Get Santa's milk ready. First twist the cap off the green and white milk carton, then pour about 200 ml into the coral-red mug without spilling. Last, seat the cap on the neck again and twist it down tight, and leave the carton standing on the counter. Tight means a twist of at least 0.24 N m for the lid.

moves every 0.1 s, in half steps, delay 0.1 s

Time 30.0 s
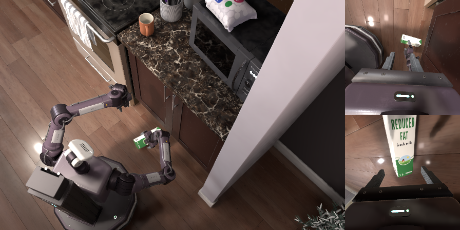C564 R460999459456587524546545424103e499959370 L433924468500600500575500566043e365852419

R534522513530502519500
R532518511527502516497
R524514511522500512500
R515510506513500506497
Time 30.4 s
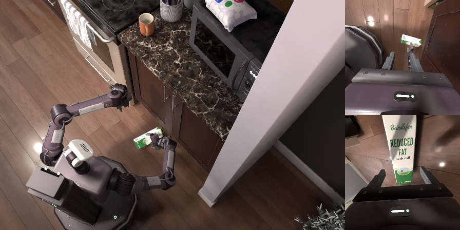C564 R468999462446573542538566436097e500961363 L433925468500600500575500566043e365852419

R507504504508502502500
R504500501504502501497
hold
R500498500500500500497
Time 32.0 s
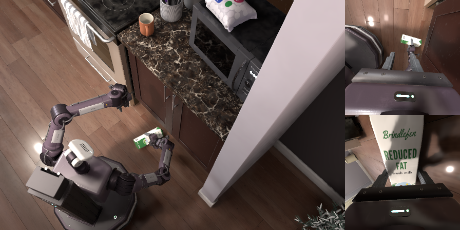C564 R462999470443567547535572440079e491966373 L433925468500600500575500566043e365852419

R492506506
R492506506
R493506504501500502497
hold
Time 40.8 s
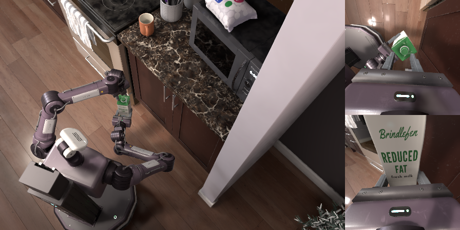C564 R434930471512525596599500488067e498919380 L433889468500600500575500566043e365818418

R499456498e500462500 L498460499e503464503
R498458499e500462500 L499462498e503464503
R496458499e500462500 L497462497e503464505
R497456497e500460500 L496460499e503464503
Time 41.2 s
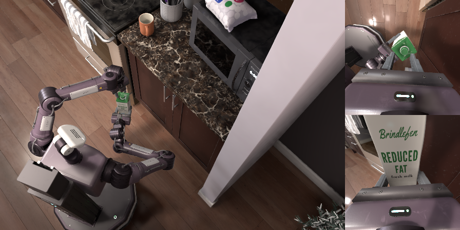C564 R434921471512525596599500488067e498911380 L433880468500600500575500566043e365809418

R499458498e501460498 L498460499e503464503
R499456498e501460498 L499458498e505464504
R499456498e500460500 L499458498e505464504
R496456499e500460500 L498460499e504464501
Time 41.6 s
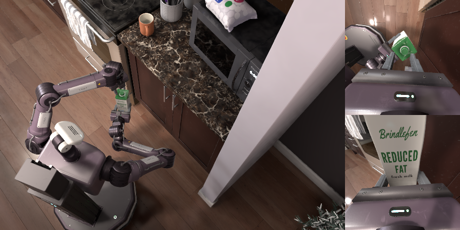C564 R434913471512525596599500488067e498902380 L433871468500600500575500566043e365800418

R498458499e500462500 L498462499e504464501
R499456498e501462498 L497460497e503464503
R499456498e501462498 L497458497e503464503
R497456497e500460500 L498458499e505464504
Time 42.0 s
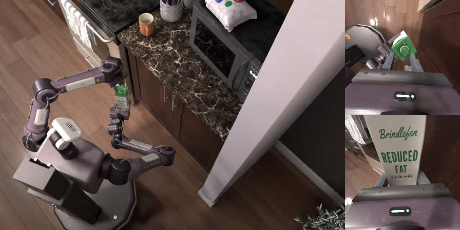C564 R434904471512525596599500488067e498893380 L433863468500600500575500566043e365791418

R497456497e500460500 L498460499e505464504
R497456497e500460500 L499462498e503464503
R499460498e501462498 L497464497e503464505
R498468499e501462496 L496470499e502466509
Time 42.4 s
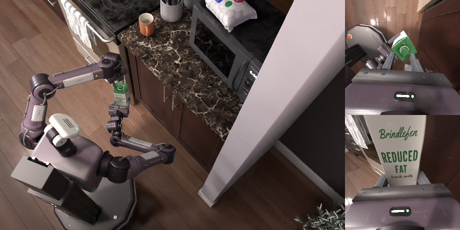C564 R434895471512525596599500488067e498884380 L433854468500600500575500566043e365783418

R498478499e501474498 L498480499e504476507
R497486497e501488498 L499490498e505490504
hold
hold
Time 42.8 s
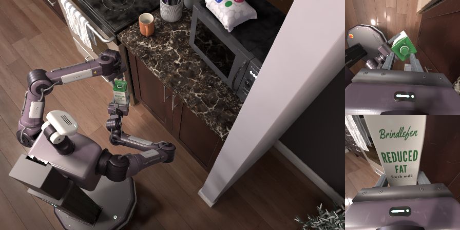C564 R434891472512525596599500488067e498879380 L433850468500600500575500566043e365777419

hold
hold
L498496499
R499488498 L498490499
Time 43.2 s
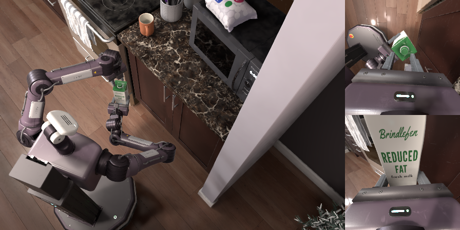C564 R434891471511525596599500488067e498879380 L433850468500600500575500566043e364777419

R499482498e500486500 L497484497e503490503
R499474498e500476500 L497478497e503480505
R496468499e500470500 L496472499e505474504
R496462499e500466500 L496466499e505470504
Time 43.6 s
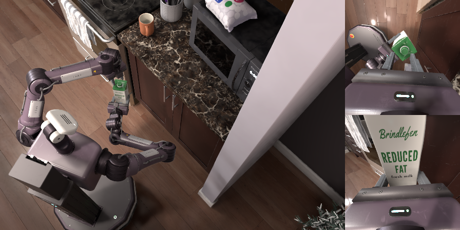C564 R434888471512525596599500488067e498876380 L433847468500600500575500566043e364774419

R499456498e500460500 L499458498e506464502
R497450497e502458501 L499452498e506462500
R497444497e502458501 L499448498e507462498
R497448497e500460500 L498454499e506462500
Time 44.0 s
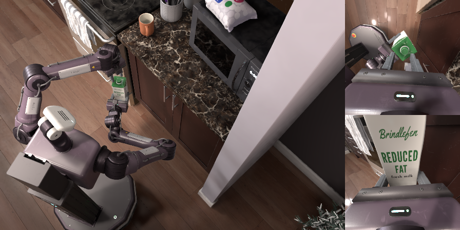C564 R434879471512525596599500488067e498868380 L433838468500600500575500566043e365766419

R499454498e501460498 L496456499e504462501
R499458498e501460498 L497458497e503464503
R499456498e500460500 L497460497e505464504
R497454497e500460500 L498460499e505464504
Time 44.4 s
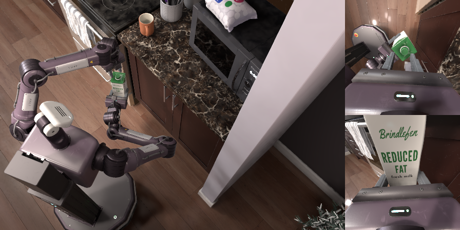C564 R434870471512525596599500488067e498859380 L433828468500600500575500566043e365757418

R497454497e500458500 L498456499e506464502
R497456497e500460500 L497458497e505464504
R497458497e501460498 L497462497e503464505
R496456499e501460498 L497460497e505462504
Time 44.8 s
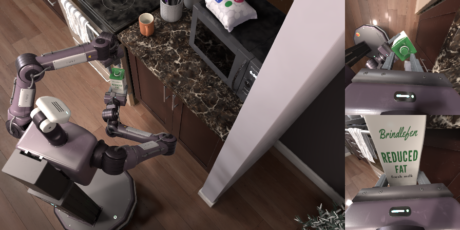C564 R434861471512525596599500488067e498850380 L433819468500600500575500566043e365748418

R497456497e501458498 L496458499e505462504
R497454497e500458500 L498456499e506462502
R497454497e500458500 L499458498e505462504
R499452498e502458501 L497456497e505462504
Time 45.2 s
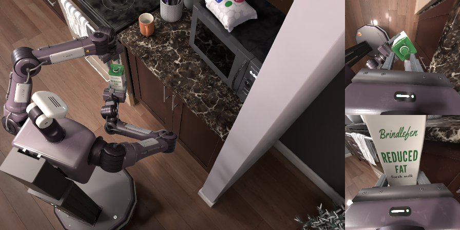C564 R434852471511525596599500488067e498841380 L433810468500600500575500566043e365739418

R497454497e502458499 L497458497e505464504
R497456497e501460498 L497458497e505464504
R497456497e501460498 L497460497e505464504
R497454497e500458500 L496456499e506462502
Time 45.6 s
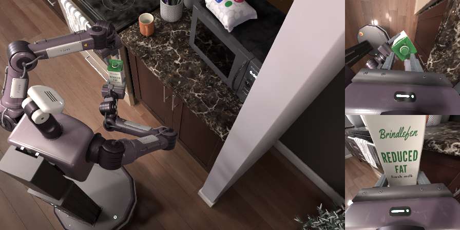C564 R434843471511525596599500488067e498832380 L433801468500600500575500566043e365730418

R497454497e500458500 L496458499e506462502
R497454497e500458500 L497456497e506462502
R497456497e501460498 L497460497e505464504
R497454497e501460498 L499458498e505464504
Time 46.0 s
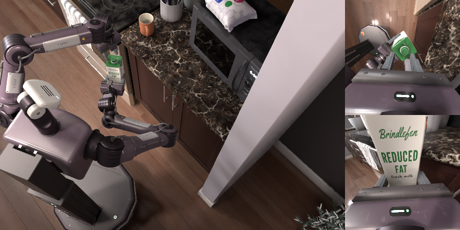C564 R434833472512525596599500488067e498823380 L433792468500600500575500566043e365721418

R497454497e500458500 L497458497e506464502
R497456497e500458500 L497460497e505464504
R497458497e501460498 L497460497e505464505
R497454497e501460498 L496458499e505464504
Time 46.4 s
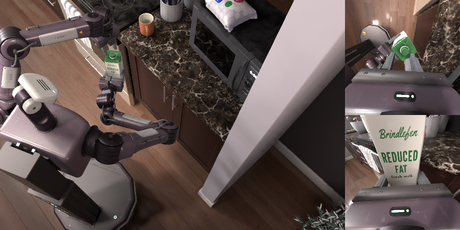C564 R434824472512525596599500488067e498814380 L433783468500600500575500566043e365712418

R497454497e501460498 L496458499e506464502
R497456497e500460500 L497458497e506464502
R497458497e500460500 L497460497e505464504
R497456497e500458500 L497460497e507464504
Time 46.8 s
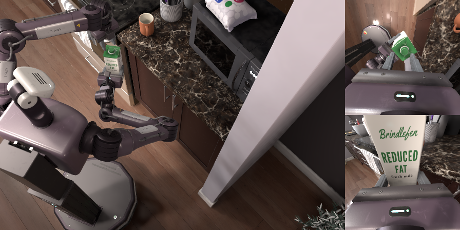C564 R434816472512525596599500488067e498805380 L433774468500600500575500566043e365703418

R495454496e501458498 L497458497e507464504
R497454497e501458498 L497458497e505464504
R497458497e501460498 L497462497e505464504
R497464497e501462498 L497468497e504466507
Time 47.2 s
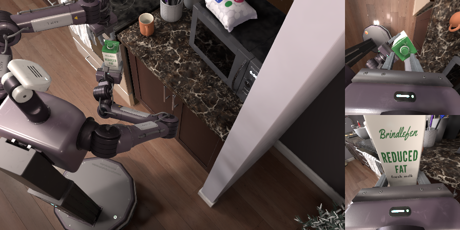C564 R434807472511525596599500488067e498796380 L433766468500600500575500566043e364694418

R495472496e501468498 L496474499e506472508
R495480496e501478498 L496482499e507484506
R497486497e501490498 L497490497e505494504
Re501496498
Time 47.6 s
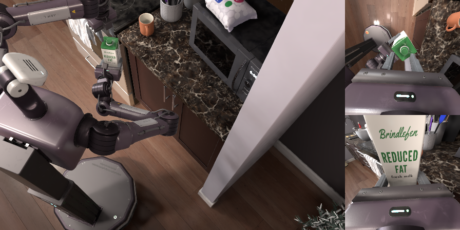C564 R434801472511525596599500488067e498789380 L433760468500600500575500566043e364687419

L497496497
hold
hold
L498502499
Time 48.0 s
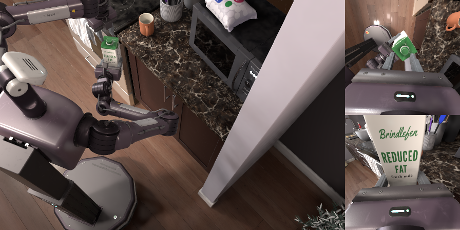C564 R434801472512525596599500488067e498789380 L433760468500600500575500566043e364687419

L500510500
L501522502
L501530504
L501528502
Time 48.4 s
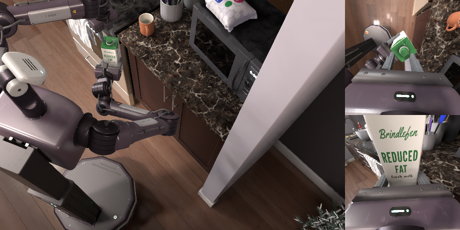C564 R434801472512525596599500488067e498789380 L434763469500600500575500566043e365688421

L500520500500500500494
L497512497
R495494495 L495506496
L497502497
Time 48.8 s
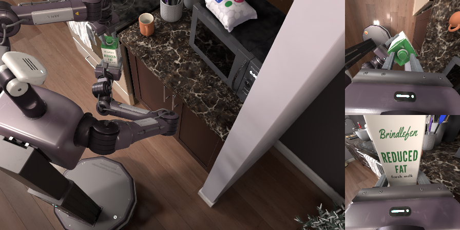C564 R434801472512525596599500488067e498789380 L434768470500600500575501566043e365689423

L497500497500500500494
hold
L496498499500500500494
hold
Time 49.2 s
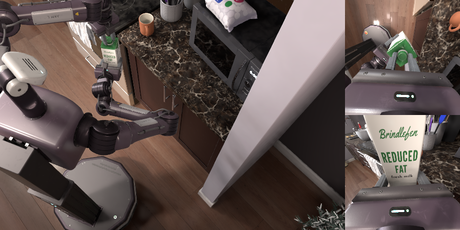C564 R434801472511525596599500488067e498789380 L434768470500600500575501566031e365689423

L497498497501500498494
hold
L497498497500500500494
hold
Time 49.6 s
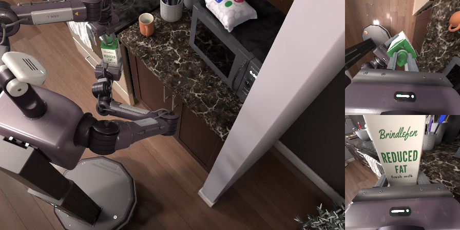C564 R434801472512525596599500488067e498789380 L434768470500600500575500566026e365689423

hold
hold
hold
hold
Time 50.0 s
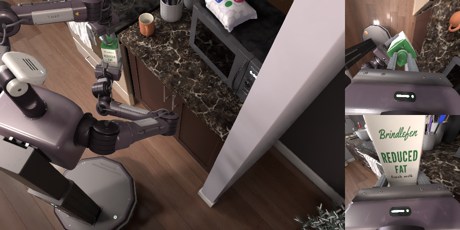C564 R434801472511525596599500488067e498789380 L434768470500600500575501566026e365689423

L497496497
R497496497502500499500
R497496497
hold
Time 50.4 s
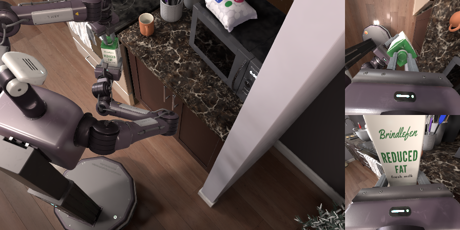C564 R434801472512524596599500488067e498789380 L434768470500600500575500566026e365689423

hold
L497496497500486500500
L497496497500470500500
L497496497501446498500
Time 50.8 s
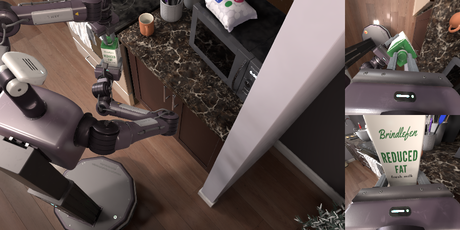C564 R434801472511524596599500488067e498789380 L434768470500600500573500569026e365689423

L497496497501422498500
L497496497500406500500
L497496497500398500500
L499496498501396498500
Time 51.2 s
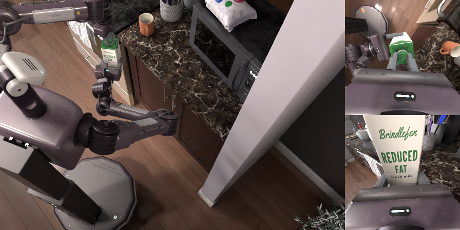C564 R434801472511524596599500488067e498789380 L434768470499600500526500597026e366692427

L497496497499394498500
L497496497499394498500e505516514
L497496495501394498500e503506503
L499494496501396498500e502502501
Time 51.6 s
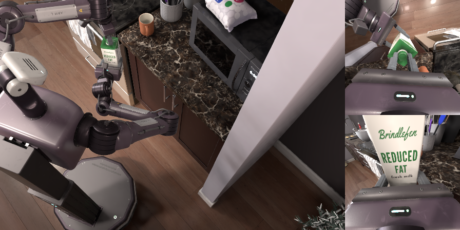C564 R434801472512524596599500488067e498789380 L434768470499600500448499585026e366695431

L499494496501394498500e501502502
L499496498501394496500e499502504
L499496498501394496500e496504505
L499496498501394496500e498504506
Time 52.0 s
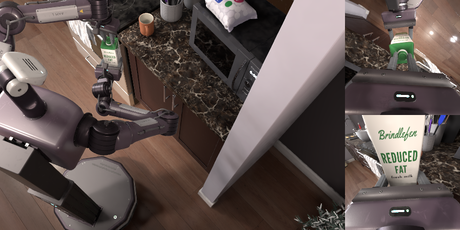C564 R434801472512524596599500488067e498789380 L434768469498600500402498521026e367695430

L501496498501394496500e498504506
L501496498501394496500e496502505
L500494500503396497500e496502505
L500494500503396497500e496504507
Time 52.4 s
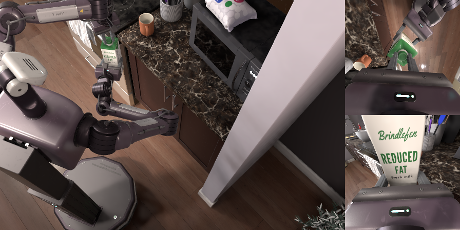C564 R434801472512524596599500488067e498789380 L434768469498600499418498443026e367695430

L500496500503394497500e496504505
L498496501505394497500e497502503
L498494501505394497500e498500501
L498494501504394499500e499502502
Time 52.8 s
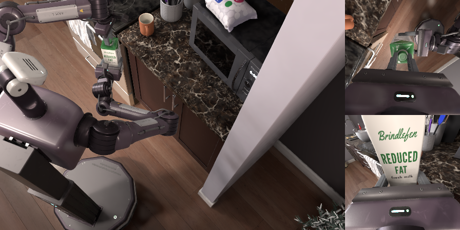C564 R434801472512523596599501488067e498789380 L434768469499600498484498401026e367695430

L498494501504396499500e503502503
L498496501504402499500e503502503
L498496501504412501500e505502497
L498496501504436501500
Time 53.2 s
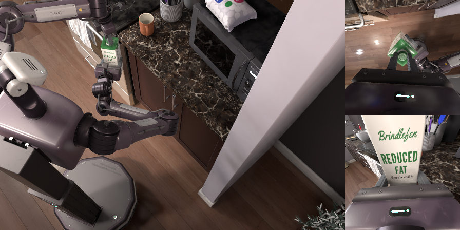C564 R434801472512524596599501488067e498789380 L434768469500600498558498419026e366695431

L496496499504460501500
L497494497502482501500
L496490499
L497492497
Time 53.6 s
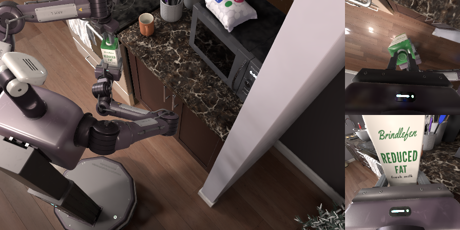C564 R434801472511524596599501488067e498789380 L434767469500600500582500443026e367696431

hold
L497498497
hold
hold
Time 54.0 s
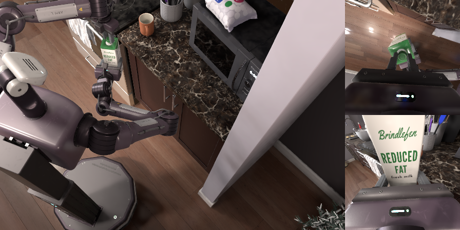C564 R434801472512524596599500488067e498789380 L435766470500600500582500443026e367695430

L495492496
R497494497 L495482496
R501494502499504498500 L497468497e511488476
R509496511498508493500 L497460497e511484466
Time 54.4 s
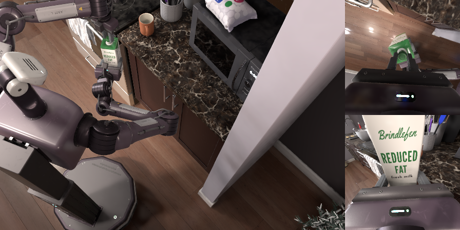C564 R434801472512524596599500488067e498789380 L434764470500600500582500443026e367695429

R522496527497512487500 L497466497500498500500e514490473
R535498541494518484500 L497478497e512498485
R545496550491524481500 L496490499e510502494
R548498552490526476500 Le506506500
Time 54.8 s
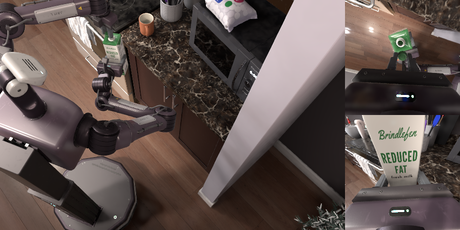C564 R440801478523526594597491479067e495788385 L435757469500600500582500443026e369691423

R545496554490526476500e466466563
R546496552490526476500e470450562
R546492550490526476500e475446553
R549492549490526476500e477460539 L497498495
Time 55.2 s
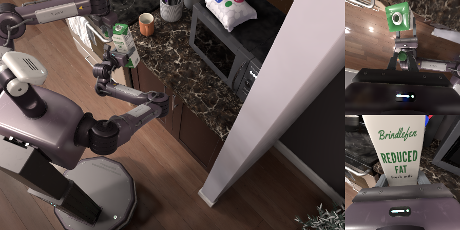C564 R451802491545528584588472462067e487780399 L434757470500600500582500443026e369691423

R549492549490526476500e474482526
R547494548490526476500e466502520
R547496546488524476500e461516514
R550498545486520475500
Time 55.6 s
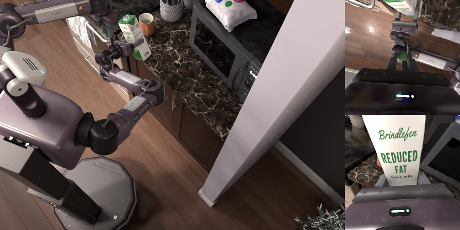C564 R463801503566525571572454448067e481774407 L435757470500600500582500443026e369691423

R555502540484514475500
R560504537482510474500
R563508534480506474500
R566510533478502475500
